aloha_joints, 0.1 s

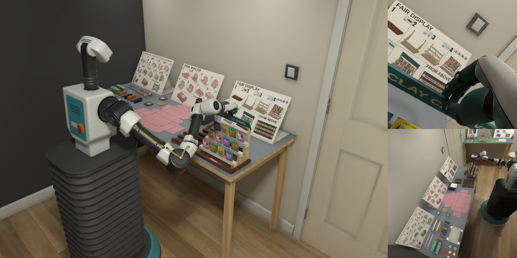R joints 20 55 117 36 -58 30, 567 -408 1056, 51 3 -86, 86 -6 51, 0, tips 15 39 124, 24 53 125, 7 53 125, -10 42 57, -22 41 52. Torso joints 295. Base. Camera -741 -1286 1798, 67 58 -47, 65 -76 0
[0.354, 0.956, 2.037, 0.631, -1.010, 0.526, 0.00, 0.015, 0.039, 0.124, 0.024, 0.053, 0.125, 0.007, 0.053, 0.125, -0.010, 0.042, 0.057, -0.022, 0.041, 0.052, 0.295, 0.000, 0.000, 0.000]

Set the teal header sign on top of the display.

[0.353, 0.945, 2.041, 0.613, -1.022, 0.506, 0.00, 0.016, 0.056, 0.118, 0.021, 0.046, 0.122, 0.005, 0.044, 0.121, -0.010, 0.043, 0.056, -0.022, 0.041, 0.052, 0.295, 0.000, 0.000, 0.000]
